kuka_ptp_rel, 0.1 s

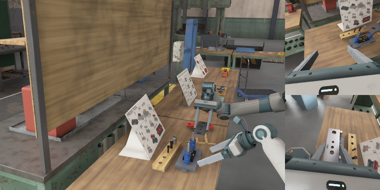R joints 62 23 -39 109 -99 91 -10, 602 3 194, 12 67 -73, 98 -17 0, 56. L joints 29 63 2 129 -107 82 18, 583 381 233, 72 -30 -63, -39 -92 0, 128. Torso joints 638. Base. Camera 665 1400 798, 19 -94 -29, -98 -20 2

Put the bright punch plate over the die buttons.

R: PTP_REL {A1 0.33, A2 -0.53, A3 -0.26, A4 -1.00, A5 -0.25, A6 -0.12, A7 -0.42}
R: GRIP(45.9)
